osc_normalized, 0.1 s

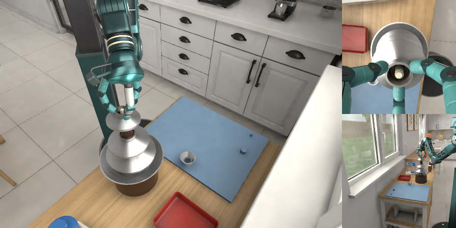R -2 -544 348, -16 -16 -98, -25 96 -11, 34, tips 0 -26 151, 23 13 151, -21 12 151. Base. Camera 29 -981 750, 16 69 -71, 98 -22 0

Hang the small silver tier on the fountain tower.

[-0.001, -0.001, -0.007, 0.027, -0.024, 0.000, 0.74, 0.000, 0.000, 0.000, 0.000, 0.000, 0.000, 0.000, 0.000, 0.000, 0.000, 0.000, 0.000]
